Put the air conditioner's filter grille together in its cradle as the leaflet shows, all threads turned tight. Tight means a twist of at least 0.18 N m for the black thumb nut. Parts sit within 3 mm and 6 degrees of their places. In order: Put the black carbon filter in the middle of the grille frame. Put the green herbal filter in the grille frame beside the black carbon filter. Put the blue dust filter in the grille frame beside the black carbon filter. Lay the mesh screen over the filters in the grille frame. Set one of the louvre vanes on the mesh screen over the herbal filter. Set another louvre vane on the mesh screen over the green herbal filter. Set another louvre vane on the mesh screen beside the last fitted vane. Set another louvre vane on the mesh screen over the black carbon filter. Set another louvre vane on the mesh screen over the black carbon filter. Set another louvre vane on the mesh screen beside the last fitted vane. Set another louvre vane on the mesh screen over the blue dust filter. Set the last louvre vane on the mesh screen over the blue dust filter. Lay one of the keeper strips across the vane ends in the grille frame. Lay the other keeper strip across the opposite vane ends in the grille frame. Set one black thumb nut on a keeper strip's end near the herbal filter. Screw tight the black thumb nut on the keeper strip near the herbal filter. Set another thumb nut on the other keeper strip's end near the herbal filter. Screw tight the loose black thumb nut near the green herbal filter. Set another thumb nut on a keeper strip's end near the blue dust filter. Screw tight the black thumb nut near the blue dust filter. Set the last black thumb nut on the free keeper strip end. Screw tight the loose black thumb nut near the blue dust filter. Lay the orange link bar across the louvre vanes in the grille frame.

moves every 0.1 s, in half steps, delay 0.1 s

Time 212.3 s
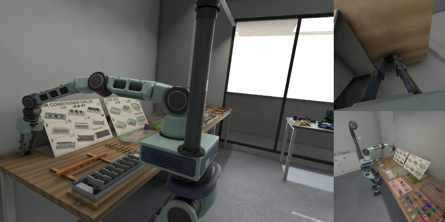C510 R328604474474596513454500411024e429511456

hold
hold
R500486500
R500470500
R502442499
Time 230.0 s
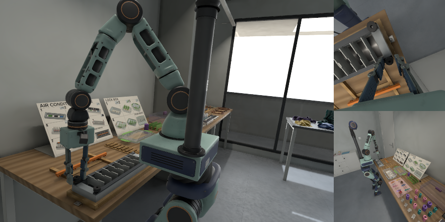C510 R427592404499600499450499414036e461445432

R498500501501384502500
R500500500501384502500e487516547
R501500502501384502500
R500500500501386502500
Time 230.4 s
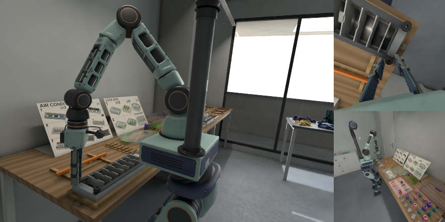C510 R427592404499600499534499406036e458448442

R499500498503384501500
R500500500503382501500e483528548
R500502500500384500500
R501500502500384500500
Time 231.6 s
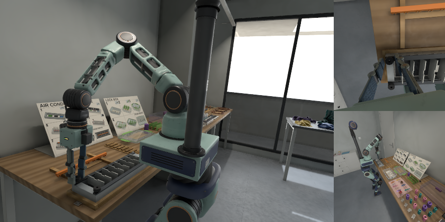C510 R426592404500600499517501599036e451466468

R499500498500464500500
hold
R502500499500498500500
hold
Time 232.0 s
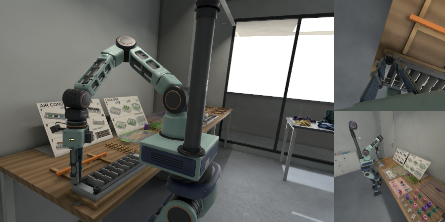C510 R426592404500600500485500599025e451469471

hold
hold
hold
R500500500500526500500
R500500500500554500500
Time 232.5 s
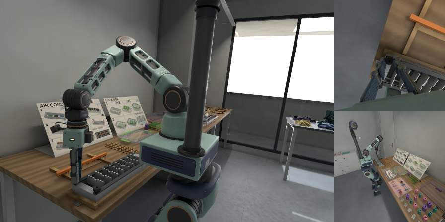C510 R426592404500600500485500599024e451469471

R500500500499582498500
R500502500497604499500
R502502499497614499500e508472473
R502502499497616499500
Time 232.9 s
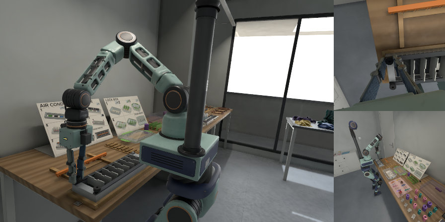C510 R426592404500600499542501591024e452464466

R501502497497616499500
R501502497499618498500e510474466
R501502497499618498500
R499502498497618499500
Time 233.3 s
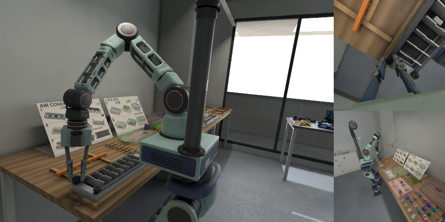C510 R426592405499600499597501526024e454457459

R499502498497618499500
R499502498497616499500
R499502498497616499500
R499502498497616497500e508484462
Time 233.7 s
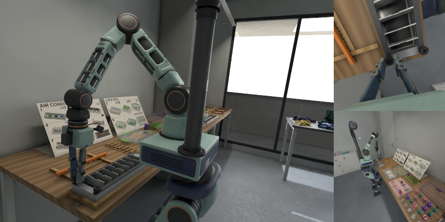C510 R427592405499600499581501442024e457451449

R499502498497618497500
R499502498497616499500
R499502498499614498500
R499502498497616499500e509490464
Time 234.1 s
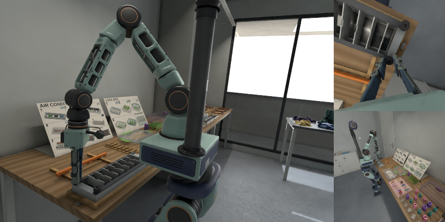C510 R427592405499600499507499400024e459447439

R499502498497618499500
R500502500497618499500
R500502500497618499500
R500502500497616499500
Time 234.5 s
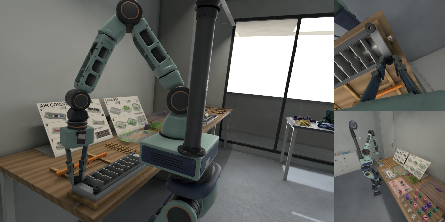C510 R427592404499600500427499432024e461445430

R500502500499616498500
R500502500500616500500e510498466
R500502500500614500500
R500502500499610498500
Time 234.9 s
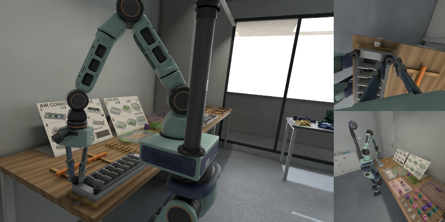C510 R426592404499600500401499513024e464444422

R500502500499590498500
R503502501500566500512
R502502499500536500500
hold
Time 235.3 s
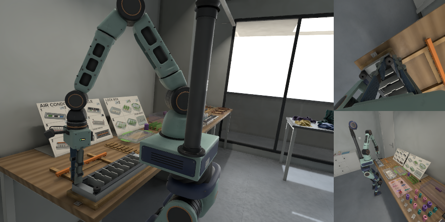C510 R426592404499600500432499573024e465444416

hold
hold
hold
R501500502500476500500
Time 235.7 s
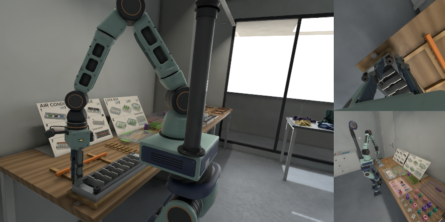C510 R426592404499600500435500576036e465444415

R501500502500448500500
R500500500500418500500
R500500500503396501500
R498500501503386501500
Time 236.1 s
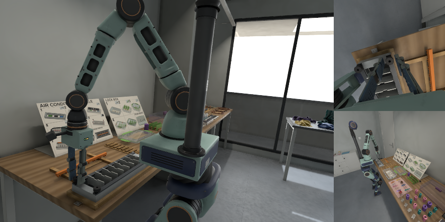C510 R427592404499600500408499539036e465444419

R500500500501382502500
R500500500500384500500
R500500500500384500500
R497500499501386502500
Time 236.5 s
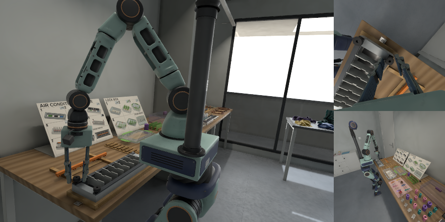C510 R427592404499600500412499453036e463444425

R500500500501386502500e487508542
R502500499503386501500
R500500500502384499500
R500500500500384500500
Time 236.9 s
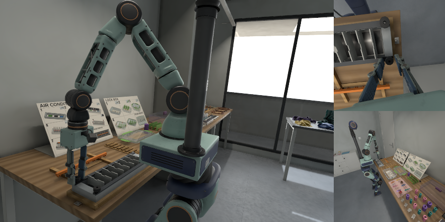C510 R427592404498600500480499402036e460446434

R499500503500384500500e487518551
R500500500501384502500
R499500498501386502500
R502500499503386501500e485524547
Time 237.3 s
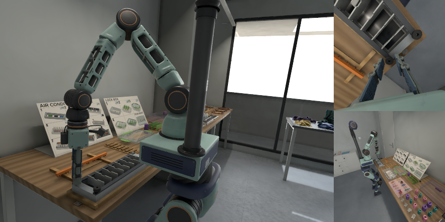C510 R426592404499600499562500422036e458449444

R501500502503384501500
R498502501501382502500
R500502500500384500500
R500500500503384501500
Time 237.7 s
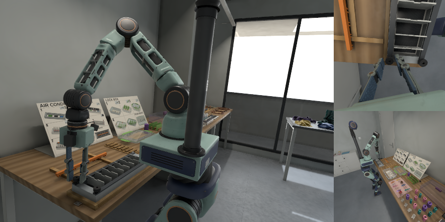C510 R426592404499600499600501499036e455454454

R500500500503386501500e488530540
R502500499501384502500
R501500502501384502500
R501500502503384501500
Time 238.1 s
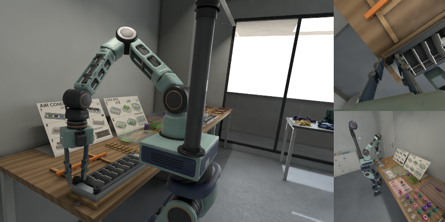C510 R427592404500600499565501576036e453461463

R500500500503388501500e489534531
R497500499500410500500
R500502500500436500464
R500500500500466500500
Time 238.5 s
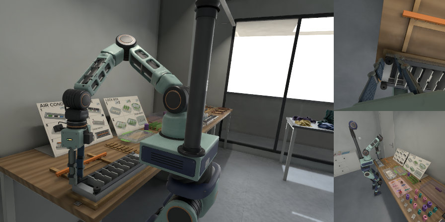C510 R426592404500600499495501600036e451467469

R502500499500488500500
hold
hold
hold
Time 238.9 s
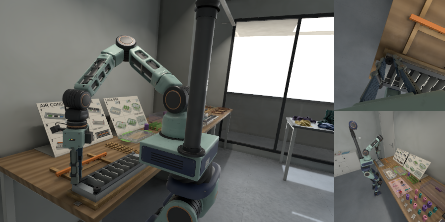C510 R426592404500600500485500599025e451468470

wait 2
R500500500500526500500
R500500500500554500500
R500502500499582498500
R500502500499602498500e506478478
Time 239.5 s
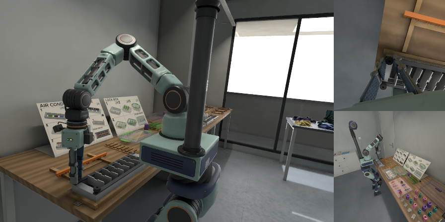C510 R426592404500600500505500600024e451466468

R500502500497612499500
R500502500497616499500
R500502500497616499500e510470466
R502502499499616498500
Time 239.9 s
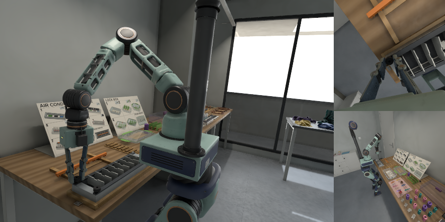C510 R426592404500600499577501564024e453460462

R502502499499618498500e510472461
R499502498499616498500
R499502498499616498500
R499502498497616499500
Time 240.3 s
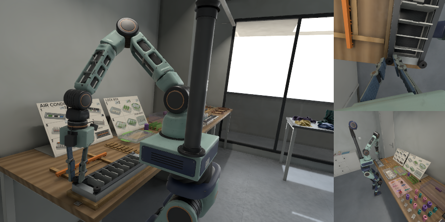C510 R427592405499600499598501482024e455454453

R499502498497618499500e510482461
R499502498497616497500
R499502498497614497500
R499502498497616499500
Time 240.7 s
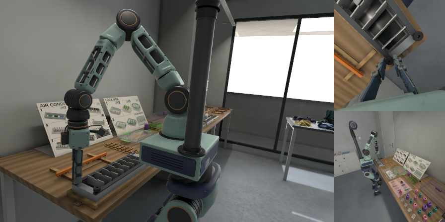C510 R427592405499600499548500413024e458449444

R499502498497616499500
R499502498497616499500
R499502498497616499500
R500502500497616499500e509494464
